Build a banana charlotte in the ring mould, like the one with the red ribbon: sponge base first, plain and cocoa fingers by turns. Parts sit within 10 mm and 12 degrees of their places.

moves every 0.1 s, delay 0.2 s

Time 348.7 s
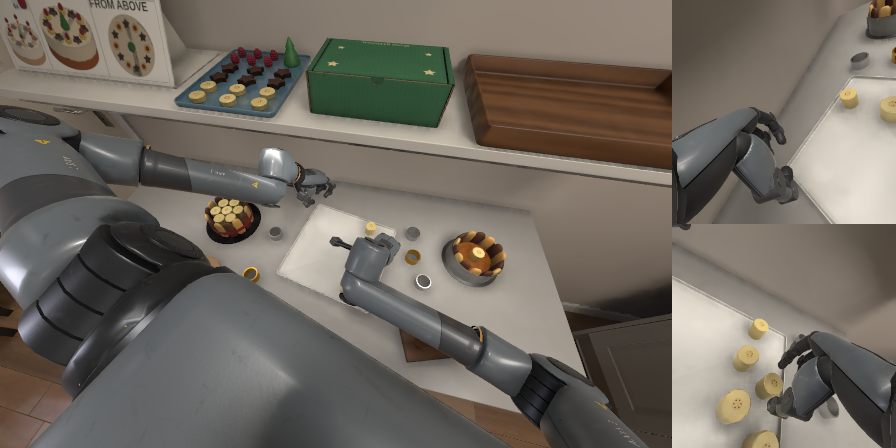C556 R528652320500600500565500576028t516516624i526577625m506544575r487540566e580608241 L485638367500600500428500430019t517478608i526429609m506456575r487460567e397548311 E530556

hold
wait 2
Rt500507500i499495500
hold
Rt500506500i499495500
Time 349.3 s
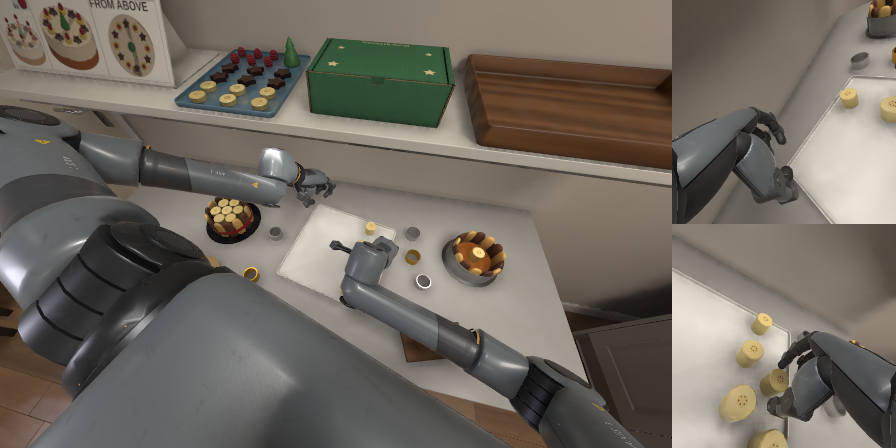C556 R528655320500600500565500576028t516516624i526577625m506544575r487540566e580608240 L485638367500600500428500430019t517478608i526429609m506456575r487460567e398548311 E530556

Rt500505500i499495500
Rt500505500i499495500
Rt500501500i500499500
Rt501502499i500498499m500500499r500500499
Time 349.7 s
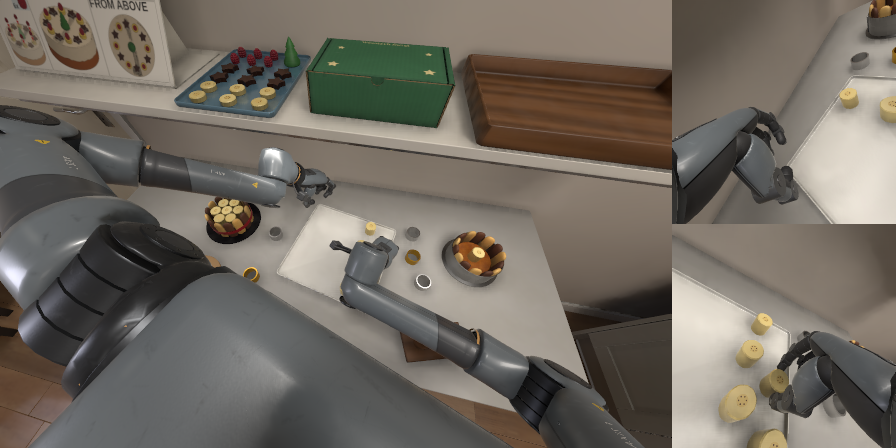C556 R528655320500600500565500576018t516523624i526571625m506544575r487540566e580608240 L485638367500600500428500430019t517478608i526429609m506456575r487460567e398548311 E530556

Rm500500498r500500498
Rt501505499i500496499m500500497
Rr500500498
hold
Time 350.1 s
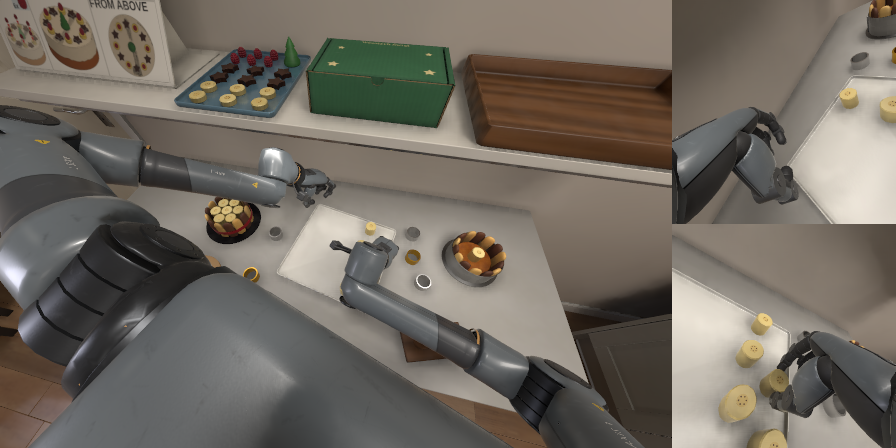C556 R528655320500600500565500576017t517523624i526570625m506544573r487540565e580608240 L485638367500600500428500430019t517478608i526429609m506456575r487460567e398548311 E530556

Rm500500499
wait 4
R500495500
R500487500
R501480500e504495505
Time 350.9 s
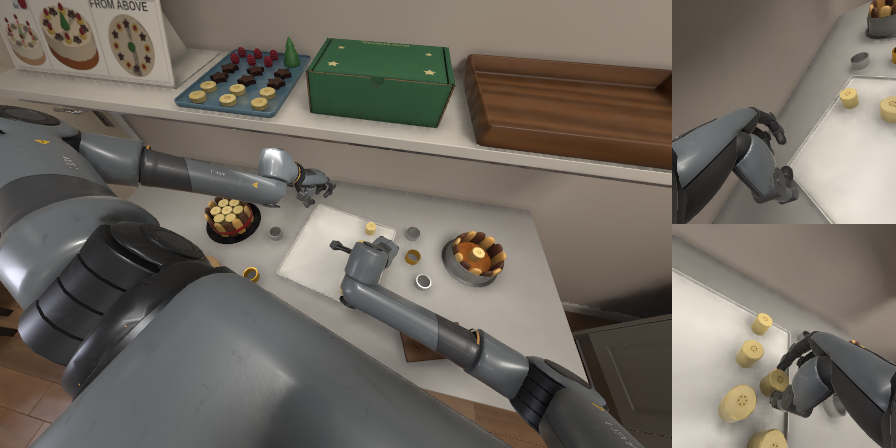C556 R528654320500600500565500576016t517525624i526570625m506544571r487540563e580608240 L485638367500600500428500430019t517478608i526429609m506456575r487460567e398548311 E530556

R501475500e504494507
R508475501
R520479503
R536482506
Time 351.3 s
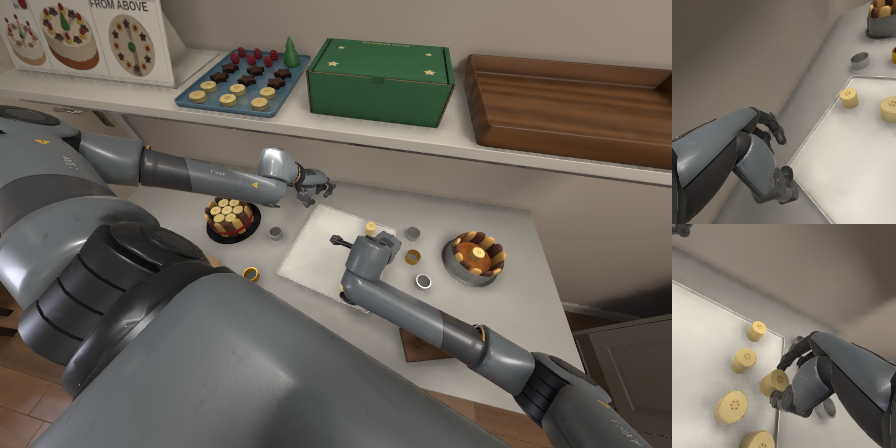C556 R528645320500600501565500576016t517525624i526570625m506544571r487540563e582606242 L485638367500600500428500430019t517478608i526429609m506456575r487460567e398548311 E530556

R549482508
R557482509500502500500e530484487
R559484510500505500500e527484487
R559487510500510500500e520488489
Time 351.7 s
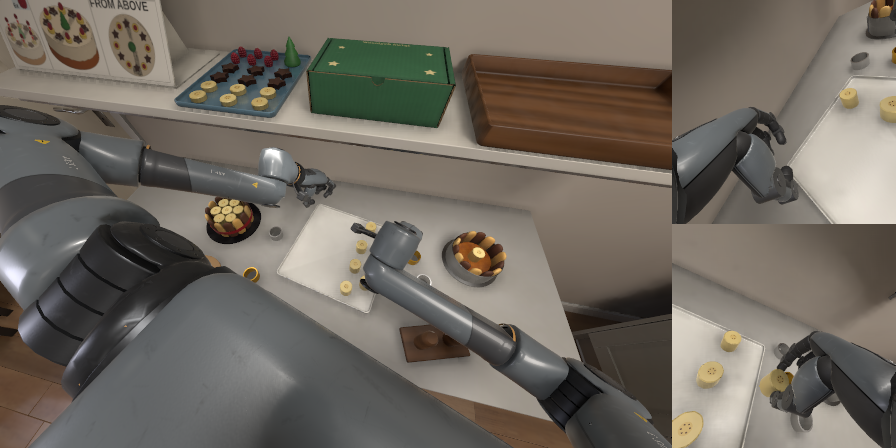C556 R549636323500600500566500575016t517525624i526570625m506544571r487540563e593601237 L485638367500600500428500430019t517478608i526429609m506456575r487460567e397548311 E530556

R559491509500516499500e513491493
R558495509500519499500e508493497
R559499510500521500500e505494499
R557502509500521500500e504495502
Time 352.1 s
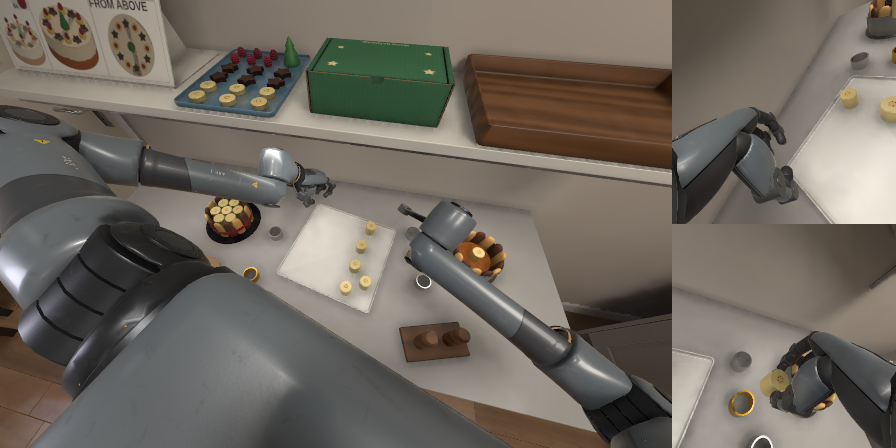C556 R572632327500600500578500563016t517525624i526570625m506544571r487540563e600596234 L485638367500600500428500430019t517478608i526429609m506456575r487460567e398548311 E530556

R555505508500520499500
R544505506500516499500
R526503504501509499500
R512502502501504499500
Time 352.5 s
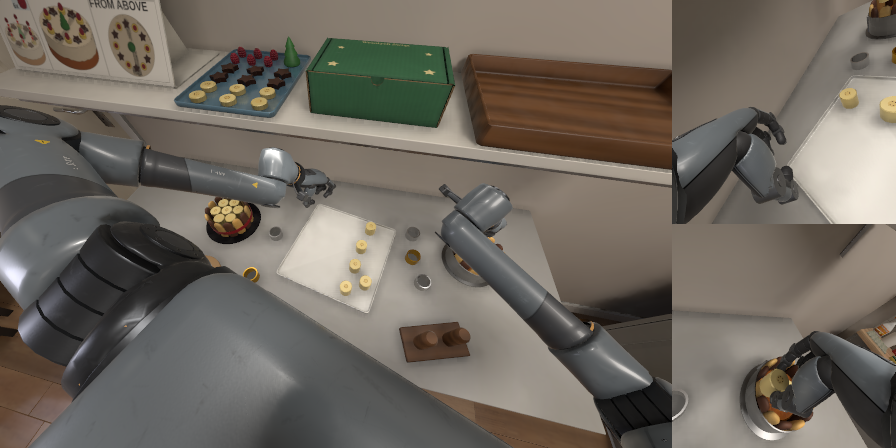C556 R597634330500600500594501534016t517525624i526570625m506544571r487540563e601594235 L485638367500600500428500430019t517478608i526429609m506456575r487460567e397548311 E530556

hold
Rt500503500
R499500500500500500500
R500500500
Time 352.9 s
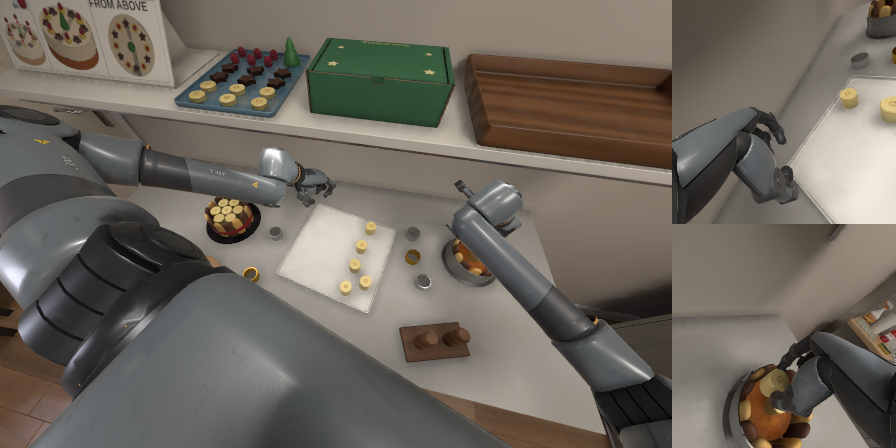C556 R601634331500600500595500531016t517524624i526570625m506544571r487540563e601594235 L485638367500600500428500430019t517478608i526429609m506456575r487460567e398548311 E530556

hold
hold
R500503501500500501500
R501507502499500502500
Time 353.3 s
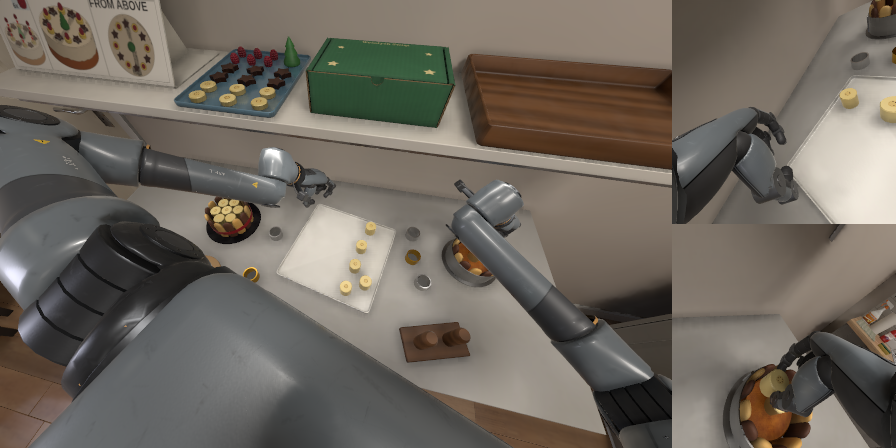C556 R601635331500600500595500531016t516524624i526570625m506544571r487540563e601594235 L485638367500600500428500430019t517478608i526429609m506456575r487460567e397548311 E530556

R501512501
R501516500
R500518499
R500517499
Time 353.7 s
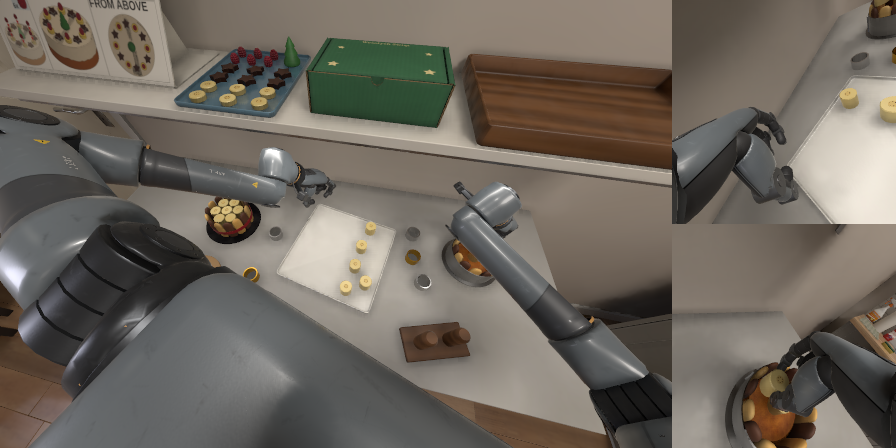C556 R601640332498600499595502531016t516524624i526570625m506544571r487540563e600595235 L485638367500600500428500430019t517478608i526429609m506456575r487460567e397548311 E530556

R500516498
R501514499
R501510500
R500507500
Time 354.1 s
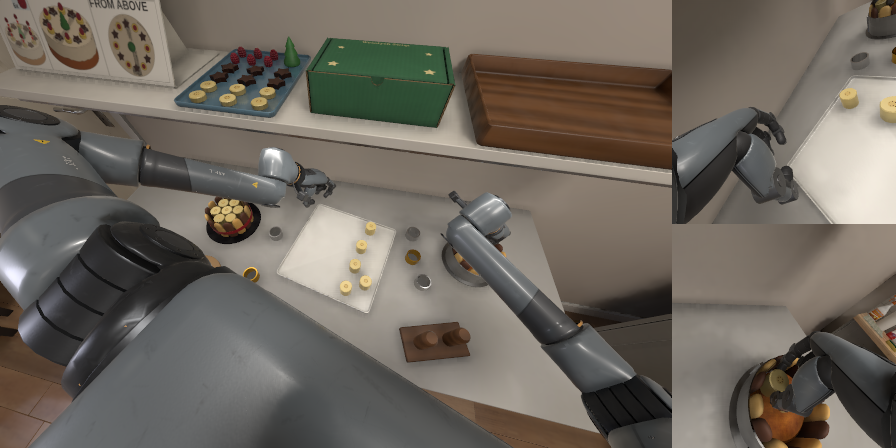C556 R601646331498600499595502531016t516524624i526570625m506544571r487540563e598597235 L485638367500600500428500430019t517478608i526429609m506456575r487460567e398548311 E530556

hold
hold
hold
hold
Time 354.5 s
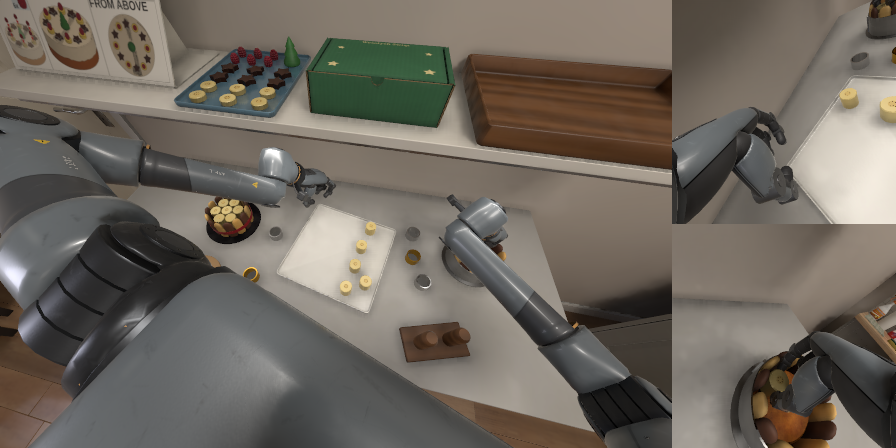C556 R601648331498600499595502531016t516524624i526570625m506544571r487540563e598598234 L485638367500600500428500430019t517478608i526429609m506456575r487460567e398548311 E530556

Rt500503499i500498500
Rt500501500i500499500
Rt500499500i500501500
Rt500498500i500501500
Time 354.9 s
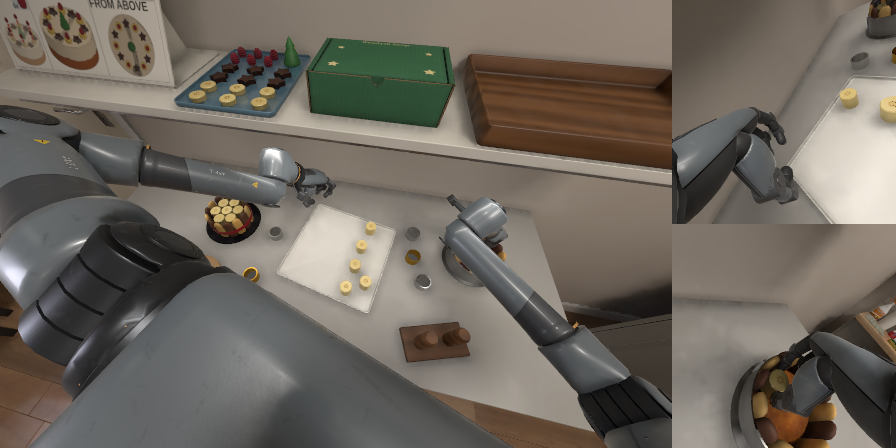C556 R601648331498600499595502531017t516524624i526571625m506544571r487540563e598598234 L485638367500600500428500430019t517478608i526429609m506456575r487460567e398548311 E530556

Rt500498500i500502500
Rt500497500i500503500
hold
hold
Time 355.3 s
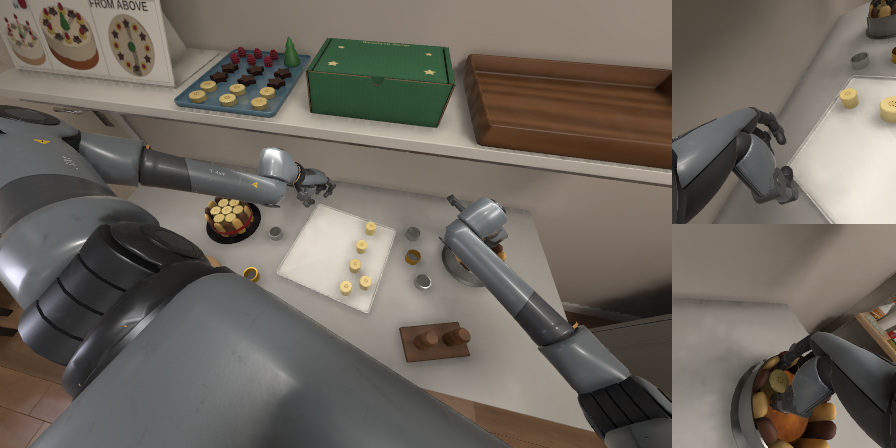C556 R601648331498600499595502531020t516521624i526572625m506544571r487540563e598598234 L485638367500600500428500430019t517478608i526429609m506456575r487460567e398548311 E530556

Ri500503500
hold
hold
R500495500i500503500e504496500
R500489500
